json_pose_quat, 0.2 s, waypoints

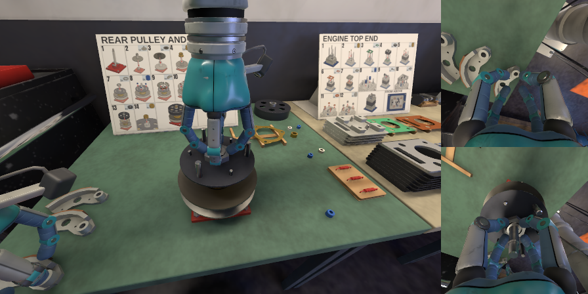R 345 -40 125, 1 0 -100, -97 23 -1, 31, tips 0 -21 122, 20 0 122, 0 24 122, -22 0 123. L 245 211 45, -2 0 -100, -37 -93 1, 26, tips 0 19 123, 20 0 123, 0 -20 123, -19 0 123. Base. Head -9 38. Camera 161 -14 271, 78 -13 -62, -16 -99 0
{"right": {"position": [0.345, -0.040, 0.125], "rotation": [0.003, -0.620, 0.785, -0.002], "gripper": 0.031, "thumb": [0.000, -0.021, 0.122], "index": [0.020, 0.000, 0.122], "middle": [0.000, 0.024, 0.122], "ring": [-0.022, 0.000, 0.123]}, "left": {"position": [0.245, 0.211, 0.045], "rotation": [0.003, 0.982, -0.187, -0.009], "gripper": 0.026, "thumb": [0.000, 0.019, 0.123], "index": [0.020, 0.000, 0.123], "middle": [0.000, -0.020, 0.123], "ring": [-0.019, 0.000, 0.123]}, "base": [0.000, 0.000, 0.000], "head": [-0.163, 0.664]}

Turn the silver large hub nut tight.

{"right": {"rotation": [0.003, -0.627, 0.779, -0.002], "gripper": 0.017, "thumb": [0.000, 0.016, 0.090], "index": [-0.025, 0.000, 0.072], "middle": [0.000, -0.023, 0.074], "ring": [0.026, 0.000, 0.070]}, "left": {"position": [0.246, 0.212, 0.045], "thumb": [0.000, 0.020, 0.123], "ring": [-0.020, 0.000, 0.123]}}
